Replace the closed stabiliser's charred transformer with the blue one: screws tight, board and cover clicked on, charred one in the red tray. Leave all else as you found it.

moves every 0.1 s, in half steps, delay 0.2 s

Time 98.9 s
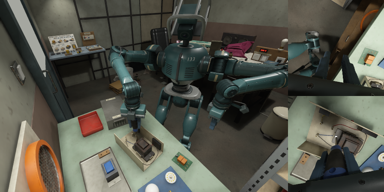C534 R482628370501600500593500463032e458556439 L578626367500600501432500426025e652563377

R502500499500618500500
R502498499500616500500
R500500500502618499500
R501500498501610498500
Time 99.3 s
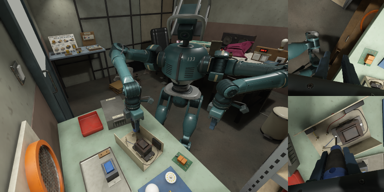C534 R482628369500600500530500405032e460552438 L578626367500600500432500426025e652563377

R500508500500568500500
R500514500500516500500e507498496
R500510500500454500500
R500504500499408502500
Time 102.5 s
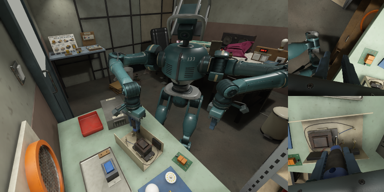C534 R481628369500600499438500578032e455565439 L578626367500600501432500426025e652563377

R499498502501618498500
R499498502501616498500
R499500502500616500500e507482498
R502500501502616501500
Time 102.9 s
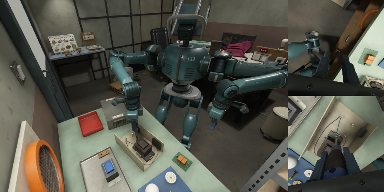C534 R481627369500600500521500598032e455562439 L578626367500600500432500426025e652563377

R501498502500616500500
R501500502500618500500
R501500502501616498500
R502500499501616498500
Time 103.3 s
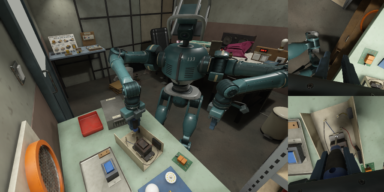C534 R481628370500600500588500547032e457559439 L578626367500600500432500426025e652563377

R502500499502618501500e514480495
R502500501502620501500
R502498501500616500500
R502500501501616498500
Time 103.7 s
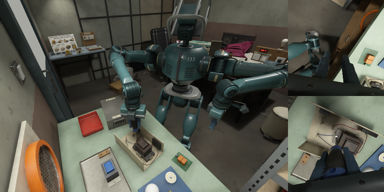C534 R482628370500600500593500462032e459555439 L578626367500600501432500426025e652563377

R501498498501618498500
R501498498502618499500
R501500498502618501500e518478496
R501500498500610500500
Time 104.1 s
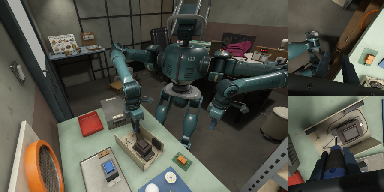C534 R482628369501600500530500405032e460552438 L578626367500600501432500426025e652563377

R500500500500568500500
hold
hold
R502498501500500500500
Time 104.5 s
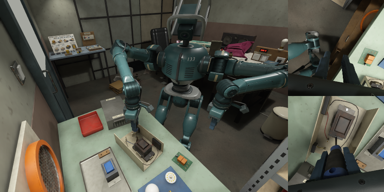C534 R482628369500600500478500402032e463549438 L578626367500600500432500426025e652563377

hold
R500500500
hold
hold
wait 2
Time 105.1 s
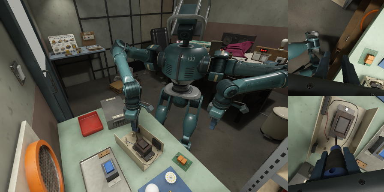C534 R482628369500600500478500402032e463549438 L578626367500600500432500426025e652563377

hold
R500510500
R500516500502492501500
R500512500500452500500
R499506502499408502500
R499506502498388499500
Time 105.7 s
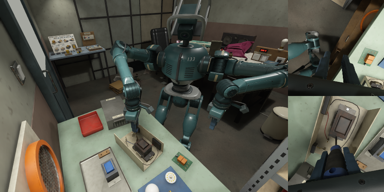C534 R482629369500600500493500400032e462551438 L578626367500600500432500426025e652563377

R498506501500382500500
R498506501500382500500e489518501
R498506501500380500500
R498506501498384499500
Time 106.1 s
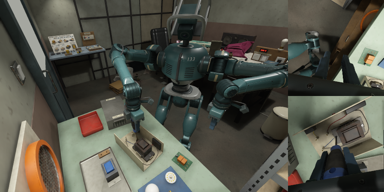C534 R482629370500600500571500429032e459555438 L578626367500600500432500426025e652563377

R498506501498382499500
R498506499498380501500e494512500
R498506499499382502500
R498506499499382502500
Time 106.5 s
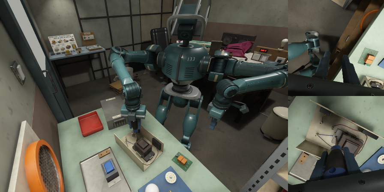C534 R482629370500600500600500509032e457558439 L578626367500600500432500426025e652563377

R496506499498382499500
R496506499498382499500
R499506498500380500500
R499506498499380502500e498510499
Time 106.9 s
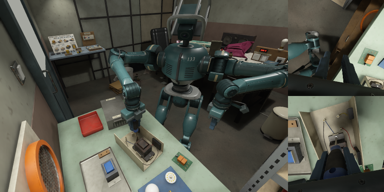C534 R482629370500600500557500582032e456561439 L578626367500600500432500426025e652563377

R499506498498380501500
R498506499498382499500
R499506498498382499500
R501506498500382500500
